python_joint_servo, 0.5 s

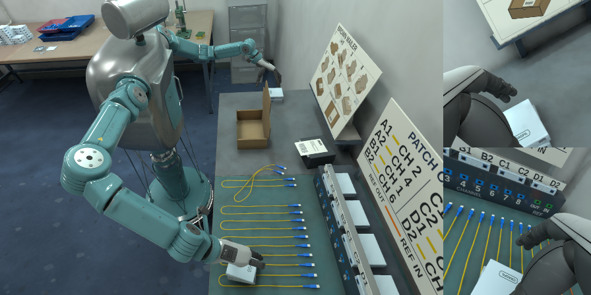R joints 33 99 -59 81 145 -23 -25, 420 -621 907, 14 29 -95, 93 -35 3, 96, tips 15 -12 123, 21 101 126, 5 106 125. L joints 44 42 -29 92 53 -64 27, 594 268 904, 2 -32 -95, -100 3 -3, 96, tips 15 12 123, 21 -106 124, 4 -106 125. Torso joints 293. Base. Camera 416 -858 1621, -7 68 -73, 100 2 -7
right.servo_j([0.583, 1.736, -1.036, 1.408, 2.530, -0.408, -0.437])
right.gripper.move(0.096)
right.move_thumb(0.015, -0.012, 0.123)
right.move_index(0.021, 0.101, 0.126)
right.move_middle(0.005, 0.106, 0.125)
left.servo_j([0.774, 0.738, -0.499, 1.606, 0.922, -1.119, 0.477])
left.gripper.move(0.096)
left.move_thumb(0.015, 0.012, 0.123)
left.move_index(0.021, -0.106, 0.124)
left.move_middle(0.004, -0.106, 0.125)
torso.move(0.293)
base.move(0.000, 0.000, 0.000)

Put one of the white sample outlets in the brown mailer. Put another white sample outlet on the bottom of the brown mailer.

right.servo_j([0.580, 1.737, -1.034, 1.412, 2.524, -0.399, -0.435])
right.move_index(0.021, 0.106, 0.124)
left.servo_j([0.913, 0.658, -0.524, 1.346, 0.968, -1.093, 0.306])
